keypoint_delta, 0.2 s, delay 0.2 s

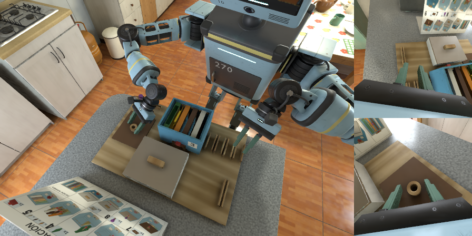R -219 705 415, -58 71 -40, -56 1 83, 58. L 201 532 233, -46 74 -49, -73 0 69, 26. Base. Camera 743, -2 84 55, 100 2 0

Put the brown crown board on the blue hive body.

R500501499477501535522500469 B500500500
